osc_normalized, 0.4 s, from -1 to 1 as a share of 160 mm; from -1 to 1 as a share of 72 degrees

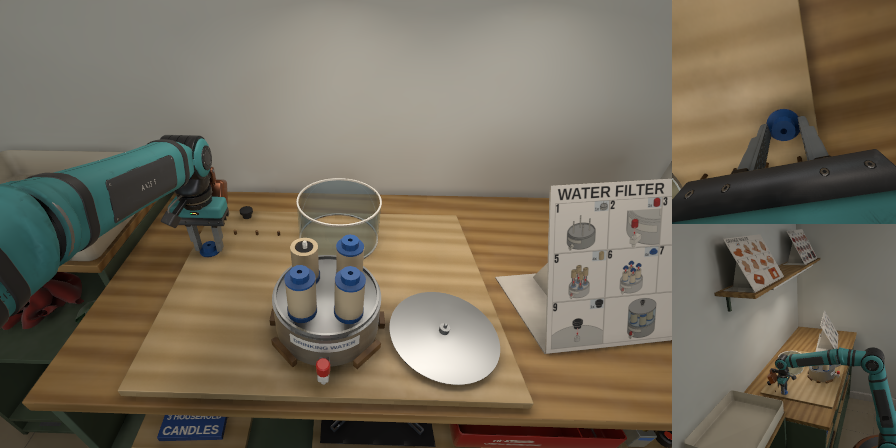R 735 -184 35, -1 0 -100, 26 97 0, 39. Camera 65 -326 573, 77 -19 -61, -23 -97 1

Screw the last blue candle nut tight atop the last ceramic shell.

[-0.008, -0.007, 0.078, 0.001, 0.001, 0.014, 0.66]
